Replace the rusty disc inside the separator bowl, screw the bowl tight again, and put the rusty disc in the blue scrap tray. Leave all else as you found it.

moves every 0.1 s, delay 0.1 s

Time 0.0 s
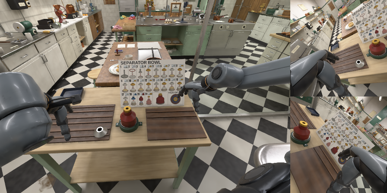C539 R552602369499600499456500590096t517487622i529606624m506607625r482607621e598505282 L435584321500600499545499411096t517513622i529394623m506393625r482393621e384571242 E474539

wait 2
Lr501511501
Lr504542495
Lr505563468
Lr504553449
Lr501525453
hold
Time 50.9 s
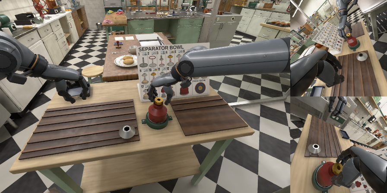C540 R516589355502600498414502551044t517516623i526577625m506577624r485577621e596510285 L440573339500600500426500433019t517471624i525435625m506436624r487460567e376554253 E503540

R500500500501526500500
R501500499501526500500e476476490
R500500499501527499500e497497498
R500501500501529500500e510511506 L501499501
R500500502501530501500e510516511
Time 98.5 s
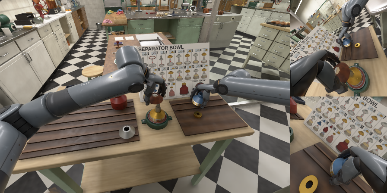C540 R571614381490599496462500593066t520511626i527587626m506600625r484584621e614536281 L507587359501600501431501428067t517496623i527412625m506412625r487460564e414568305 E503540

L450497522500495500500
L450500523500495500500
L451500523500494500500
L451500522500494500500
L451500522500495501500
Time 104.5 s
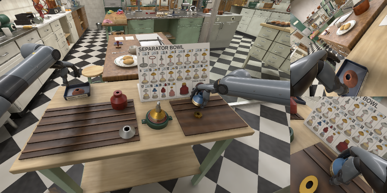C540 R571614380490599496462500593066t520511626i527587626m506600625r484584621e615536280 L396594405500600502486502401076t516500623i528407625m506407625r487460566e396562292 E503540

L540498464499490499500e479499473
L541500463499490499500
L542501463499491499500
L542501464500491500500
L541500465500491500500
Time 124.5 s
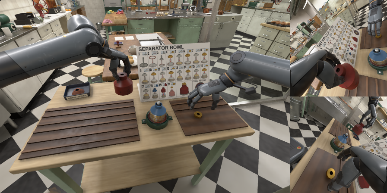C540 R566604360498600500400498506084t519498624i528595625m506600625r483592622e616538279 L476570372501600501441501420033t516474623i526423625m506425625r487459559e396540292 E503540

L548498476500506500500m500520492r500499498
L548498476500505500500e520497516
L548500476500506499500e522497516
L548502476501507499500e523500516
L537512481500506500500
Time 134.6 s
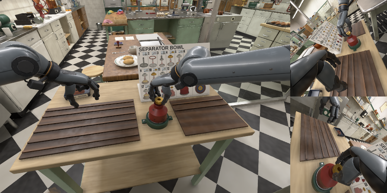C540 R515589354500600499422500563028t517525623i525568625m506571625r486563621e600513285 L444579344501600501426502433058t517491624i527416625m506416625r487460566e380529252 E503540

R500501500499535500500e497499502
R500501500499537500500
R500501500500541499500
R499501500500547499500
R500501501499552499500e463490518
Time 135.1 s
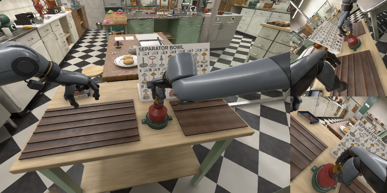C540 R514589354499600499482501598028t517525623i525568625m506571625r486563621e595509286 L444580344501600501426502433058t517491624i527416625m506416625r487460566e380528251 E503540

R500501501499552499500
R500501501499553499500e453493518
R501501501499553499500
R501501500499552499500e454503515
R501501500499552499500e453504512
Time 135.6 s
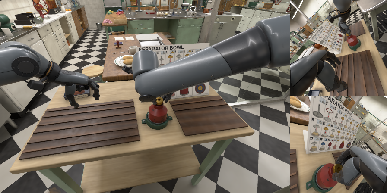C540 R515589356499600499572501569028t517524623i525568625m506570625r486563621e573506295 L444580344501600501426502433058t517491624i527416625m506416625r487460566e380528252 E503540

R501501500499552499500
R501501500499552499500e463514511
R501501499499549500500e462509505
R501501499499542500500e463504499
R500500499499533500500e471505499 L500500499
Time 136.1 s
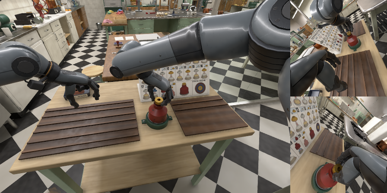C540 R515589356500600499598500481028t517524623i525568625m506570625r486563621e551510300 L444580344501600501426502433058t517491624i527416625m506416625r487460566e380528251 E503540

R500500499500523500500
R500500499500514500500
R499500499
hold
R499500499500500501500
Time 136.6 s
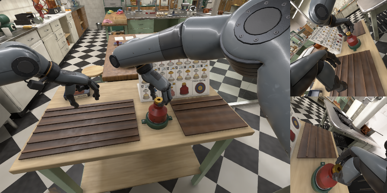C540 R515589356500600499588499452028t517525623i525568625m506570625r486563621e543513300 L444580344501600501426502433058t517491624i527416625m506416625r487460566e380528251 E503540

hold
R499501499500499500500t501515496i499490497m500494498
R499501499500498500500t499500500i500499500m500499500
R499501499500495501500t500499500i500501500m500501500r500501500
R499501499500491501500t500499500i500502500m500502500r500502500
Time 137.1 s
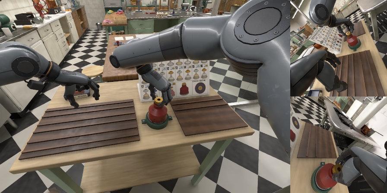C540 R516589356500600499588499453031t517523623i526569625m506571625r486563621e543513300 L444580344501600501426502433058t517491624i527416625m506416625r487460566e380528251 E503540

R498501500501484500500t500499500i500502500m500502500r500503500
R499500500501475500500t500498500i500502500m500503500r500504500
R499499500500465501500t500492500i501507500m500508500r499511500e511480489
R499499499500456501500t499494500r499512500
R499499499501451500500m500504500r499509500
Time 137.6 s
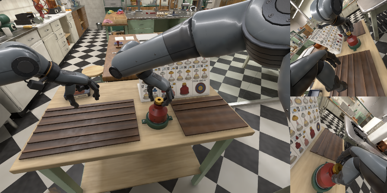C540 R515589356499600498600501498042t518518624i526575625m506577625r485571621e547507297 L444580344501600501426502433058t517491624i527416625m506416625r487460566e380528251 E503540

R500499499501449501500t499500500i500501500m500498500
R500500498501450501500i500499500e535482484
R500500498501449501500
R500500498500449501500e543492485
R501500499500449501500
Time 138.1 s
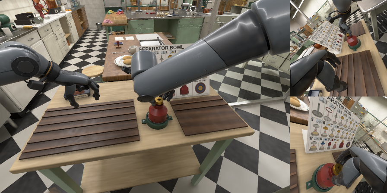C540 R514589355500600499559501581044t517516624i526577625m506577625r485577621e564497290 L444580344501600501426502433058t517491624i527416625m506416625r487460566e380528251 E503540

R501500499501450501500e547505486
R502500499501450501500
R502500499500452501500
R503500500500457501500e534516494
R503500500500461501500
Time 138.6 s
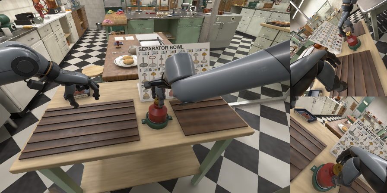C540 R514589354501600499469501595044t517517624i526577625m506577625r485577621e587500283 L444579344501600501426502433058t517491624i527416625m506416625r487460566e380528251 E503540

R502500501500466501500e518515499
R501500502500468501500e521525504
R502500501500469501500e523535509
R503501501500467500500e522543512
R503501501500464500500e516549516
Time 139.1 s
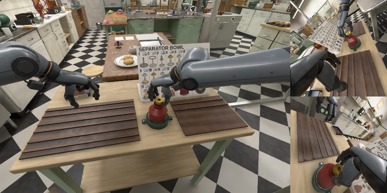C540 R515589354500600499418500558044t517517624i526577625m506577625r485577621e600512284 L444580344501600501426502433058t517491624i527416625m506416625r487460566e380528251 E503540

R502500500500461500500e508551519
R501500500500456500500
R502501501500451500500
R501500501500449500500
R500500501499449500500e460517529
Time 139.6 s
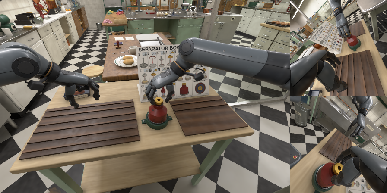C540 R516589354499600500402499480044t517517624i526577625m506577625r485577621e600535295 L444580344501600501426502433058t517491624i527416625m506416625r487460566e380528251 E503540

R500501502499448500500
R500501502500449499500e449506524
R500501501501449499500e449498518
R499499501501449499500
R499500500501451498500e453492509
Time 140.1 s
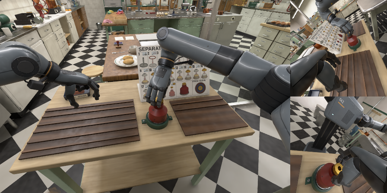C540 R516589355497600499461498408044t517517624i526577625m506577625r485577621e576541308 L444580344501600501426502433058t517491624i527416625m506416625r487460566e380528251 E503540

R499500500501455498500e456471501
R499499501501458498500e457464496
R500497502501462498500e465471493
R500498501501468499500e477480494
R500499501501476499500
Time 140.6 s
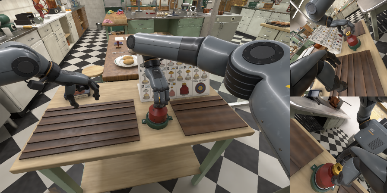C540 R516589356499600498539499408044t517517624i526577625m506577625r485577621e554529308 L444580344501600501426502433058t517491624i527416625m506416625r487460566e380528251 E503540

R500500501501485499500
hold
hold
R500500500500500500500
hold
R500500500
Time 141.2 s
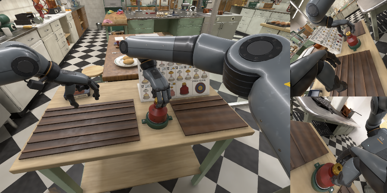C540 R515589356499600499555499416044t517517624i526577625m506577625r485577621e551527307 L444579344501600501426502433058t517491624i527416625m506416625r487460566e380528251 E503540

Re495495498
Re490489496
Re488488495
Re488489495
Rt500503500i500496500m500496500r500497500e488491495
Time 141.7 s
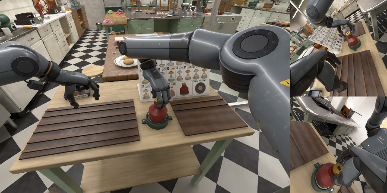C540 R515589356499600499555499416044t517517624i526577625m506577625r485577621e548523306 L444580344501600501426502433058t517491624i527416625m506416625r487460566e380528251 E503540

R500500500500501500500t500508500i499490500m500491500r501492500
R500500500500503500500t500505500i499494500m500494500r501493500
R500500500500506500500t501510498i500494498m500497498r501494500e506505503
R500500500500511500500t502522494i499488496m500494497
R501501500500520500500t504535487i498480494m500490496
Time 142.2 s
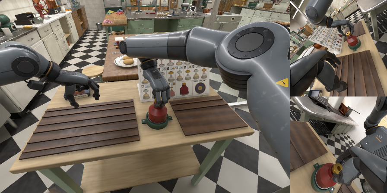C540 R515590356499600499549499413032t517524623i526571625m506572625r485569621e546522305 L444580344501600501426502433058t517491624i527416625m506416625r487460566e380529252 E503540

R501500500500529500500i498481494m500489496e515509505
R501500499500539500500t504527491i499482495m500488497r500498500
R501500498500547500500t504525492i499483495m500489497r500497500e538509504
R500500498499551500500t505527491i499482495m500488497e553512501
R500500498499551500500t505530490i498481495e560515497
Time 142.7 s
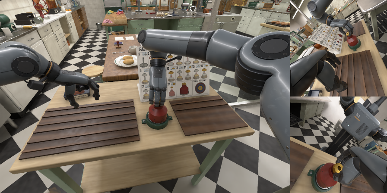C540 R516589355500600500482500402029t516526623i526570624m506572624r486566621e557526307 L444579344501600501426502433058t517491624i527416625m506416625r487460566e380528251 E503540

R500500498499551500500t505532488i498480494m500488496e561514490
R500500498500551500500t505535486i498478493m500486496e558511485
R499500499500551500500t506537484i498477492
R499500499500551500500
R499500499499551500500e533478472
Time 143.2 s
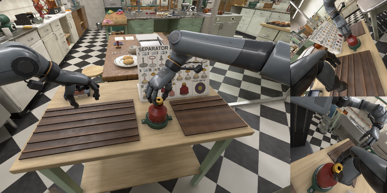C540 R516589355500600499409500459028t515526623i526570624m506572625r486565621e588531301 L444580344501600501426502433058t517491624i527416625m506416625r487460566e380528251 E503540

R498500499499551500500
R498500500500547500500e512466473
R498500500501543501500
R498499500500538500500e488459481
R497499501500530500500
